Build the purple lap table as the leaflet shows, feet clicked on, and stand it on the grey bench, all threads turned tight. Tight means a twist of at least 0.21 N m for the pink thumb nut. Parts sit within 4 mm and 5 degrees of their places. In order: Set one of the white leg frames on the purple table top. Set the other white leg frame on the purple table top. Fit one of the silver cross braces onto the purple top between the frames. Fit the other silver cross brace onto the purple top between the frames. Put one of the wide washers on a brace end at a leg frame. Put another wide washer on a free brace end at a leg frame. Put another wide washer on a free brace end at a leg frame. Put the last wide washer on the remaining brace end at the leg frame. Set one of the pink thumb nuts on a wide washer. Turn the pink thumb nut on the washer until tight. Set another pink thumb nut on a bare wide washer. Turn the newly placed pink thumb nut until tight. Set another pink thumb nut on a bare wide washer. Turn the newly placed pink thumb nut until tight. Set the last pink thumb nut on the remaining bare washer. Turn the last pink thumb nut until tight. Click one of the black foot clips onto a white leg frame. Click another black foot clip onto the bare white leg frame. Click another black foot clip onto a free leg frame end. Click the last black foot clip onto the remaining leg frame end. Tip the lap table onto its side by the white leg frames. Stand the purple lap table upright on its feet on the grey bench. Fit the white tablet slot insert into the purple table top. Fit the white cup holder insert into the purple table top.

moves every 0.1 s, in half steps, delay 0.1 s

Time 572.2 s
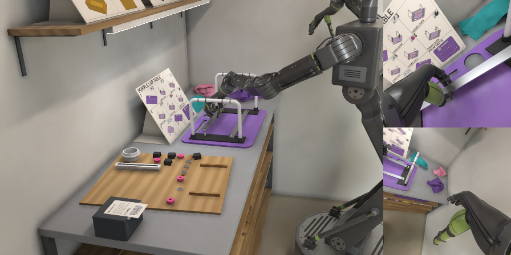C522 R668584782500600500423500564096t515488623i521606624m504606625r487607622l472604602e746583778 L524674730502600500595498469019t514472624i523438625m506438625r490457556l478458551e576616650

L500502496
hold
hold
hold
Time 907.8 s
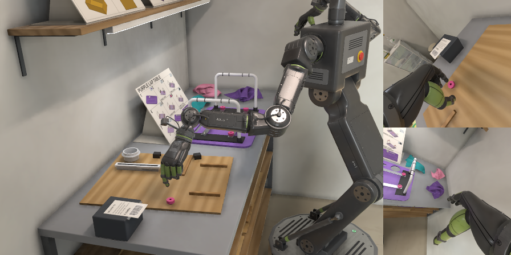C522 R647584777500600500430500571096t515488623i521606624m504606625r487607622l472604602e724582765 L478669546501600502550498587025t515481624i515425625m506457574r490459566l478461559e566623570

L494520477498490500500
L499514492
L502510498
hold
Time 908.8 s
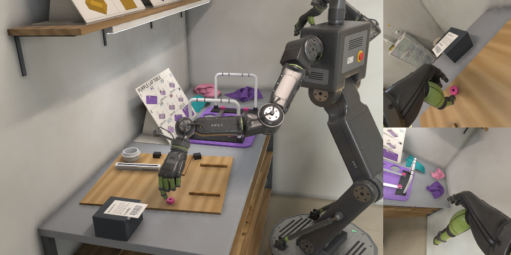C522 R647584778500600500430500571096t515488623i521606624m504606625r487607622l472604602e724582765 L476674541500600501544499590025t515481624i515425625m506457574r490459566l478461559e563623571

hold
L502498502
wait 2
L502512500500498500500
L502526500
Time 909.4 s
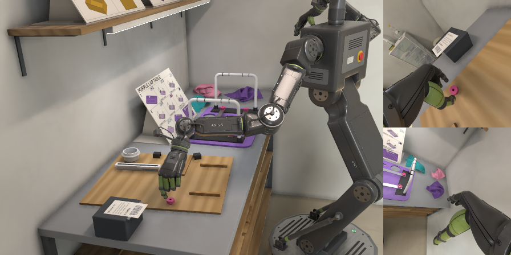C522 R647584778500600500430500571096t515488623i521606624m504606625r487607622l472604602e724582765 L476674542500600501544499590025t515481624i515425625m506457574r490459566l478461559e563624572

L502530500
L500524500
L500514500
L502506500
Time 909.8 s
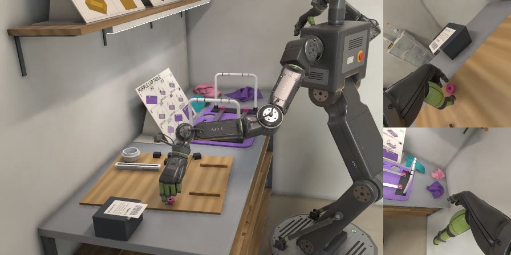C522 R647584778500600500430500571096t515488623i521606624m504606625r487607622l472604602e724582765 L476681542501600501543498590025t515481624i515425625m506457574r490459566l478461559e563625573

L502502500
hold
hold
Lt500494500i500506500
Lt500488500i500512500
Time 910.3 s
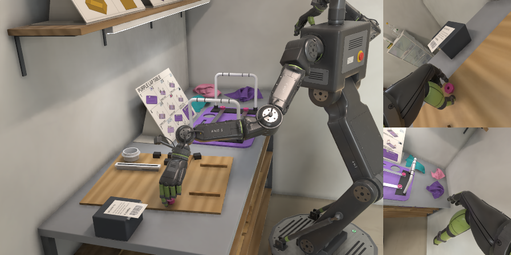C522 R647584778500600500430500571096t515488623i521606624m504606625r487607622l472604602e724582765 L476682542500600501543499590024t515480624i515426625m506457574r490459566l478461559e563625574

Li500512500
Lt500490500
Lt501499499i501503499m500500499
Lt501494498i502507498m500500497r500500498l500499498
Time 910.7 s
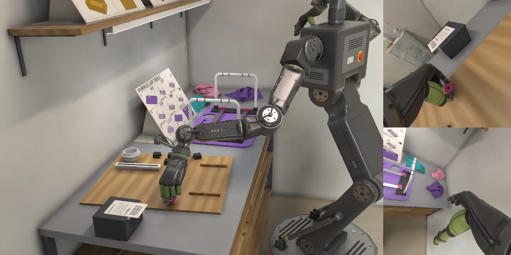C522 R647584778500600500430500571096t515488623i521606624m504606625r487607622l472604602e724582765 L476682542500600501543499590013t515472625i515433626m506457574r490459566l478461559e563625574

Lt501491497i502511496r500500497l501500497
Lm500500497l501499497
Lt500488497i501512497m500500497r500500497l501499497
Lm500500497r500500497
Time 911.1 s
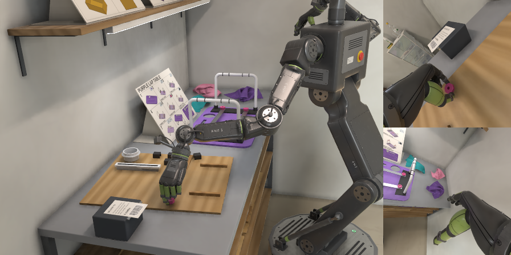C522 R647584778500600500430500571096t515488623i521606624m504606625r487607622l472604602e724582765 L476682542501600501543499590012t515473624i515435625m506456571r490460563l479460556e563625574

Lm500500497l500500498
L502496502t501488497m500500497r500500497l500500498
L502484502
L502468502m500500497r500499497l500499498
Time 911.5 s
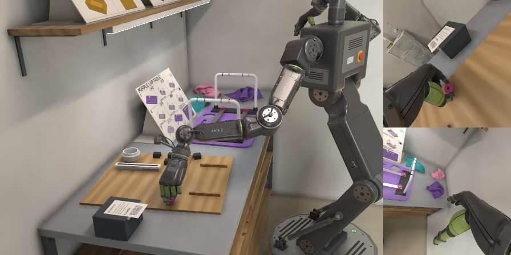C522 R647584778500600500430500571096t515488623i521606624m504606625r487607622l472604602e724582765 L477681542501600501543499590012t515473624i515435625m507456567r490460559l479460554e563625573

L503452512e507490485
L507446529m500500497l500499498e509492485
L515442554502498500500m500499498r499499499e513500491
L521442574
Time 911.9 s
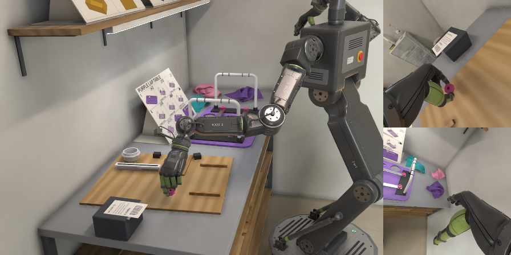C522 R647584777500600500430500571096t515488623i521606624m504606625r487607622l472604602e724582765 L478671546500600501543499590012t515473624i515435625m507456564r491459557l478459552e566624571

L524446587
L526450593500498498500m500499499r500499499
L525452597
L523454597
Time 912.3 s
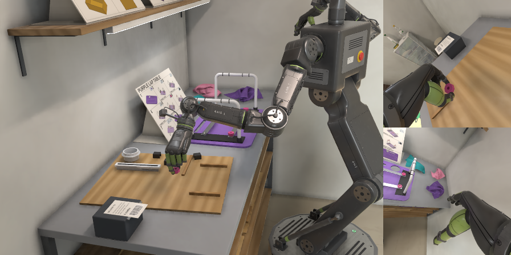C522 R647584778500600500430500571096t515488623i521606624m504606625r487607622l472604602e724582765 L482659565500600501542499591013t515473624i515435625m507455563r490458556l478458551e566626572

L525456595500498500500e480502516
L526456593e476498518
L522456588e468474501
L518460584502500500500e454412460
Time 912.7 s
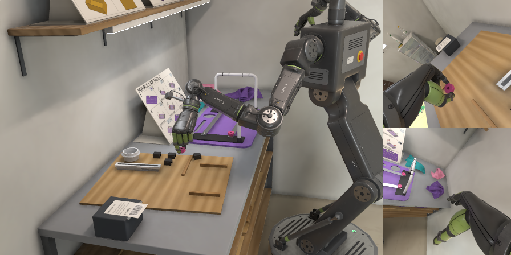C522 R647584778500600500430500571096t515488623i521606624m504606625r487607622l472604602e724582765 L488650586500600501541499591013t515473624i515435625m507455562r490457556l478458551e561625575

L522462584502498498500e441368448
L528462591e430358475
L523466578e440386500
L517476554502498498500e461430510
